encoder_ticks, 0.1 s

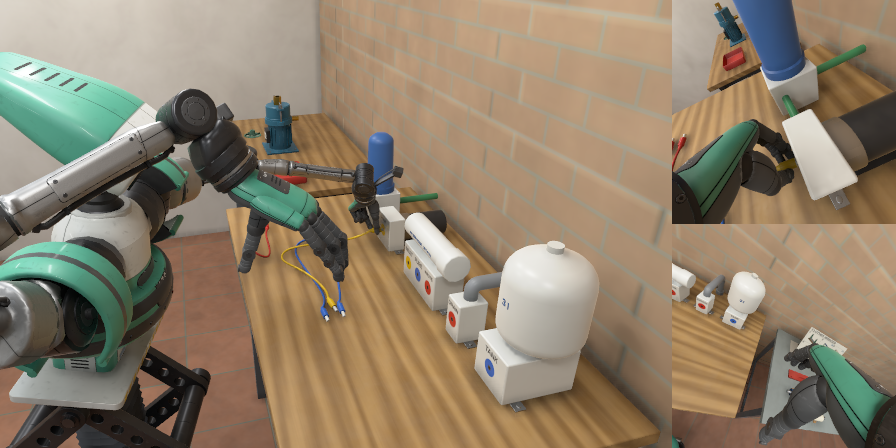R joints 17 124 34 117 -62 78 -139, 384 -244 436, 0 0 -100, 100 0 0, 96, tips 15 -12 123, 21 106 124, 4 106 125, -13 107 122, -28 104 102. L joints 83 64 -84 64 55 -79 119, 564 589 55, 29 -5 -96, 28 -95 14, 9, tips 13 -33 124, 25 -56 125, 6 -58 125, -10 -43 56, -22 -42 51. Torso joints 240. Base. Camera 438 -841 793, 1 89 -45, 100 -1 -1
2241,3458,2430,3375,1339,2941,471,96,15,-12,123,21,106,124,4,106,125,-13,107,122,-28,104,102,2998,2771,1088,2778,2671,1149,3397,9,13,-33,124,25,-56,125,6,-58,125,-10,-43,56,-22,-42,51,240,0,0,2048

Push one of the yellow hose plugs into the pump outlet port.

2237,3461,2431,3373,1339,2939,470,96,15,-12,123,21,106,124,4,106,125,-13,107,122,-28,104,102,2998,2763,1089,2768,2670,1154,3394,0,14,-37,123,23,-55,125,6,-56,125,-10,-43,56,-21,-41,52,240,0,0,2048
